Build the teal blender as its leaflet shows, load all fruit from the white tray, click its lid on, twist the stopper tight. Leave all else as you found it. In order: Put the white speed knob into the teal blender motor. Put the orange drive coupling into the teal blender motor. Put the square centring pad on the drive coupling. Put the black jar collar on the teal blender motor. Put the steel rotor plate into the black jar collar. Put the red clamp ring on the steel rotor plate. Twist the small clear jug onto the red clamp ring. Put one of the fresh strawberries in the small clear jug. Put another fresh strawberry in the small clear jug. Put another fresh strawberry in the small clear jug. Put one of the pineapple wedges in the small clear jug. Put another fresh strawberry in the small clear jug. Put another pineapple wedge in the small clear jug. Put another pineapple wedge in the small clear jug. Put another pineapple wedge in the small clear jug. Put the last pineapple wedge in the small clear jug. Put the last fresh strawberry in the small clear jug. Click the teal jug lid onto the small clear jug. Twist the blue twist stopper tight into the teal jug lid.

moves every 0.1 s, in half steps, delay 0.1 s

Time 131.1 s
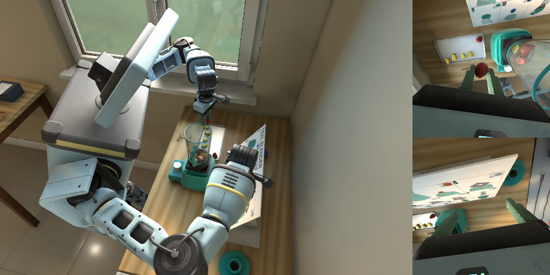C548 R531698353501600500484500401108e492644286 L505694444501600500447500415028e482649517

L489404458500482503500e518442458
L486412449500480500500e519440450
Re500500500 L483428437500482500500e519442442
L480450432500484500500
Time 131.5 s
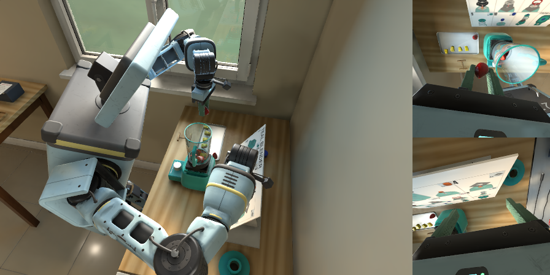C548 R531698353501600500484500401108e492643286 L503672435500600500460500408028e486636507

L481480430500484500500
L483508435500484500500
L486540446499486502500
L490564460499486502500e517512475
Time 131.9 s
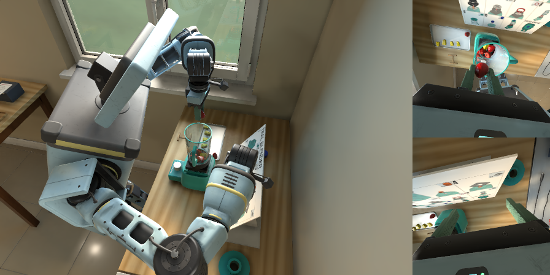C548 R531698353501600500484500401108e492643286 L499666422500600501470501405028e491629494

L496586480500490500500
L498596493
L498598499
L500590500498500499500
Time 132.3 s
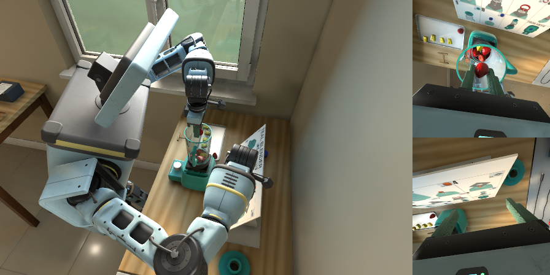C548 R531698353501600500484500401108e492644286 L497682415499600501479501402028e495636490

L502570501e506530505
L502546501500500500509e503516503
L500522500e503512500
hold
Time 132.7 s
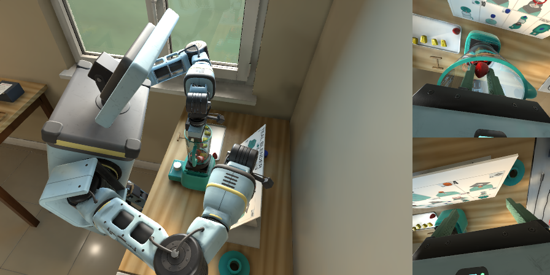C548 R531698353501600500484500401108e492644286 L497700415500600501479500402034e497643491

hold
hold
hold
L500476500
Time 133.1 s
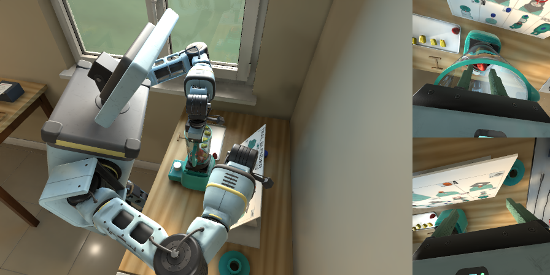C548 R531698353501600500484500401108e492644286 L497701415500600501479500402037e497644491

L500450500
L500422500
L499406502500500500510e486450501
L501408508500496500500e483452507
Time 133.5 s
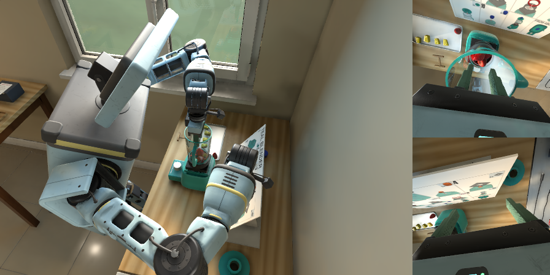C548 R531698353501600500484500401108e492644286 L497691415500600500479500402037e496639491

L503422521500490500500e478462516
L506444548500484500500e472474539
L511470573500480500500e466496563
L515490593500476500500e459510578
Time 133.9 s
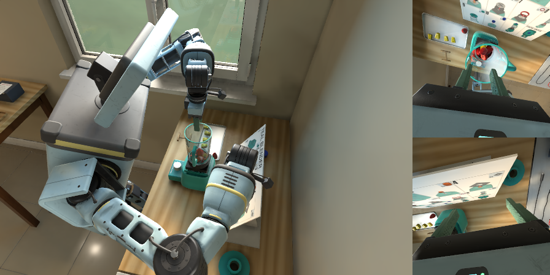C548 R531698353501600500484500401108e492644286 L498674420500600500486500401046e491631495

L516510604502474501500e452524588
L516528607502474501500e449536586
L517540602500474500500e446542580
L515552595500474500500e446544572
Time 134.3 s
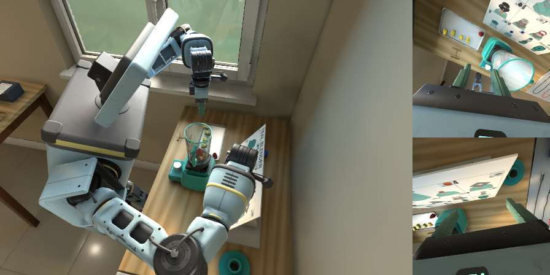C548 R531698353501600500484500401108e492643286 L501675442500600500505500400047e480635514

L514558591500472500500e441540562
L514568584500472500500
L514576578501474498500
L511584570503474500500
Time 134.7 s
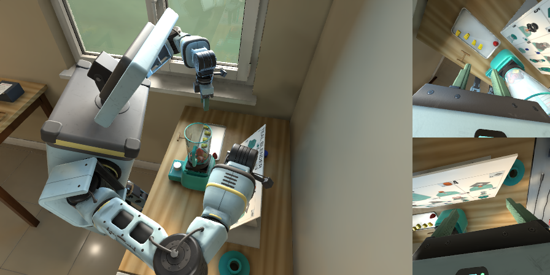C548 R531698353501600500484500401108e492643286 L504688462500600499525499403047e468645528

L510588562502474501500
L509594553500474500500
L508600546501474498500
L505604536501474498500e478530513
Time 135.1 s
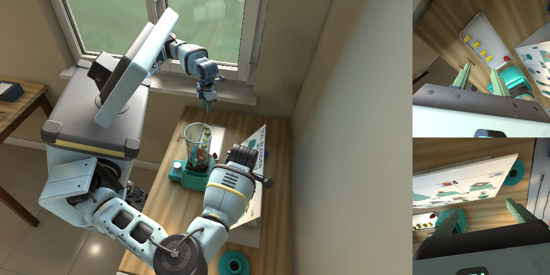C548 R531698353501600500484500401108e492643286 L506708476499600500544500410047e458655535

L505604528498474499500
L504602520498474499500
L502596513501476498500
L502578507501482498500
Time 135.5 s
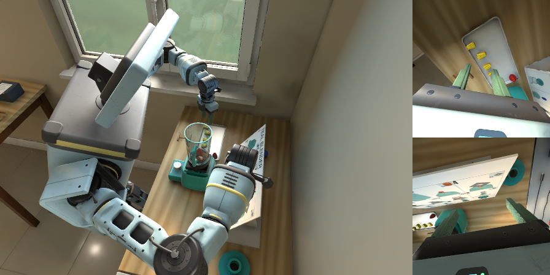C548 R531698353501600500484500401108e492644286 L507731482499600499561500421047e455663537

L502550501500488500500
L500524500500494500500
L500506500
hold
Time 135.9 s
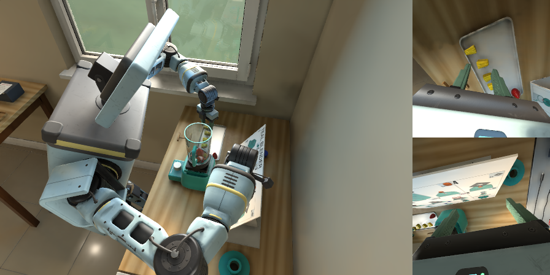C548 R531698353501600500484500401108e492644286 L507743483499600500569501427047e456667536

hold
hold
L501504498500486500497
L500510497500472500500
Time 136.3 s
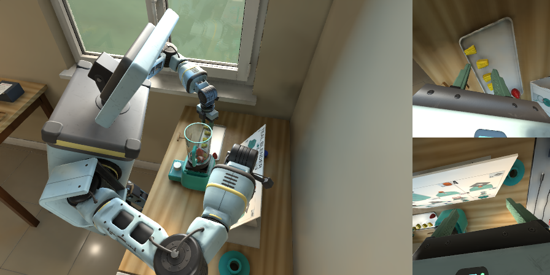C548 R531698353501600500484500401108e492644286 L507743483500600500569500427047e456667536

L500512497500466500497e505500497
L501512496498464499500
L501512496498462499500
L500516497500464500500
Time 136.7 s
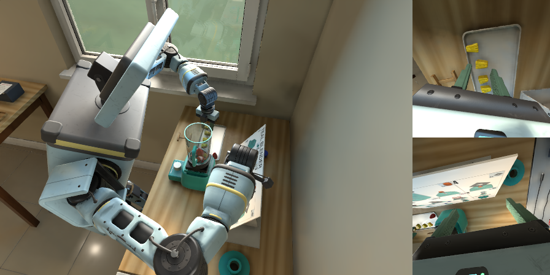C548 R531698353501600500484500401108e492643286 L507746482500600500586500449043e457667536

L501524498500478500500
L498534499500492500497
L498528499
L500516500500500500497
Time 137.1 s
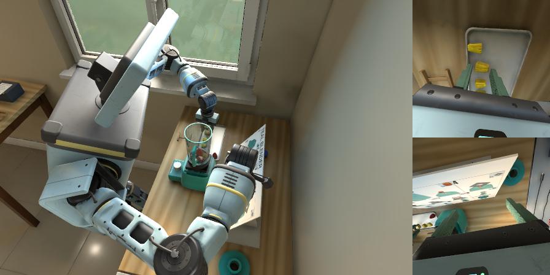C548 R531698353501600500484500401108e492644286 L507751482500600500592500462040e458670535

hold
L500502500500500500497
L500500500
L500500500500500500497
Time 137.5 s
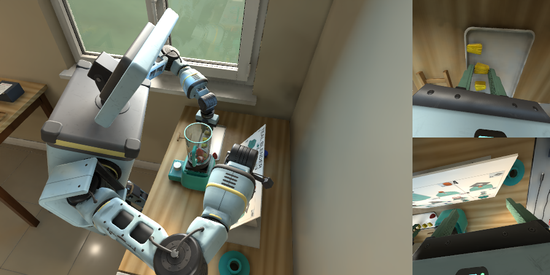C548 R531698353501600500484500401108e492643286 L507753482500600500592500462034e458671535

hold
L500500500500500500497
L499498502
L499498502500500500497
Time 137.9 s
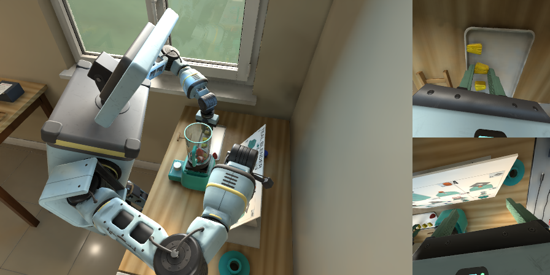C548 R531698353501600500484500401108e492643286 L507753482500600500592500462031e458671535

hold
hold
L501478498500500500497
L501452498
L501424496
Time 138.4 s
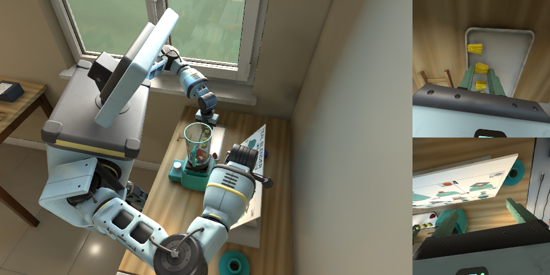C548 R531698353501600500484500401108e492644286 L507751482500600500593500462030e458670535

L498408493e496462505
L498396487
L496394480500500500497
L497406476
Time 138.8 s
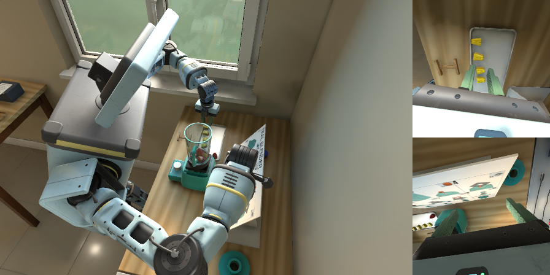C548 R531698353501600500484500401108e492644286 L507731480500600500593500462027e456663536

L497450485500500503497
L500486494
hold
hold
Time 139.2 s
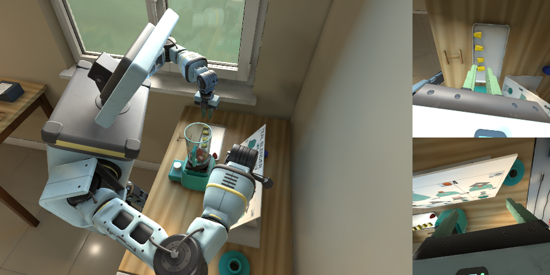C548 R531698353501600500484500401108e492644286 L506719477500600500593500462021e458659536

L499508502500512500509
L497516503500526500500
L499520504500532500500
L499522504500536500500
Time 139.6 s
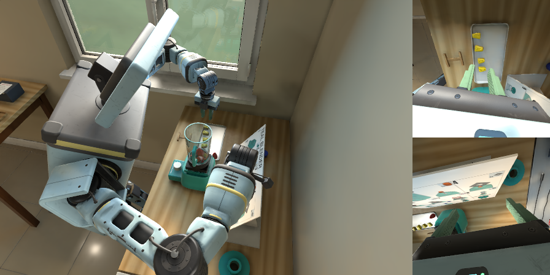C548 R531698353501600500484500401108e492644286 L506720477500600500590500456031e457660536

L499524504500538500500
L498524506500536500500
L498524506500536500500
L500522506501538498500
